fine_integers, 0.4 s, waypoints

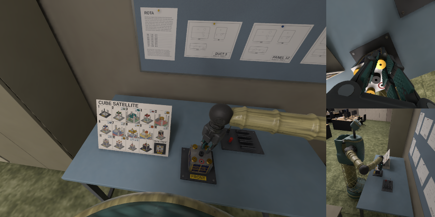R 552 -77 136, 0 0 -100, -55 -84 0, 19. Base. Camera 129 24 748, 70 22 -68, 30 -95 0
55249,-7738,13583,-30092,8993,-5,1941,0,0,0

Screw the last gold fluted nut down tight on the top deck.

55268,-7776,14061,-30986,5112,7,3441,3,2,1
